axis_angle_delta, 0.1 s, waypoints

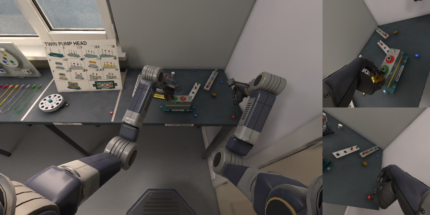R 549 -363 128, -1 1 -100, 97 -24 -1, 5, tips 17 32 107, 18 62 108, 6 43 74, -9 40 66, -21 39 59. L 603 -40 101, -1 1 -100, -84 54 2, 19, tips 15 -30 124, 23 -63 125, 6 -63 125, -10 -40 59, -21 -40 54. Base. Head 0 52. Camera 109 -1 635, 61 0 -79, 0 -100 0

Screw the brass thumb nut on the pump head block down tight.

right position: 0.0 0.0 0.0; rotation: -0.95 0.30 -0.07 0.1; gripper: 0.5; thumb: 0.0 0.1 -0.1; index: 0.0 0.0 0.0; middle: 0.0 0.0 0.0; little: 0.0 0.0 0.0
left position: 0.0 -0.1 -0.1; rotation: -0.04 0.00 -1.00 20.0; gripper: 0.5; thumb: 0.0 -0.1 0.0; index: 0.0 0.0 0.0; ring: 0.0 0.0 0.1; little: 0.0 0.0 -0.1
base: -0.1 0.0 0.0
head: 0.6 0.0
